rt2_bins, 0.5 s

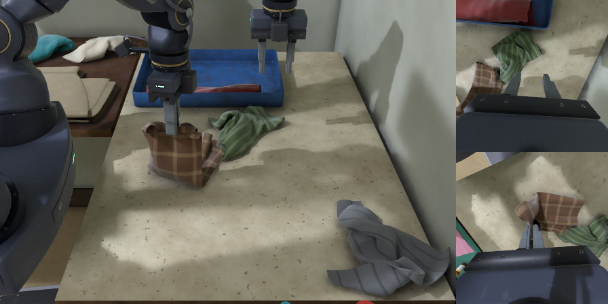R 379 44 125, -3 -8 -100, 31 95 -8, 4. L 605 198 162, 0 0 -100, 99 -12 0, 46. Base. Camera 398 -712 611, 9 80 -59, 99 -11 0

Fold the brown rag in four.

0 139 164 121 110 133 129 245 128 128 128 128 128 128 149 128 128 128
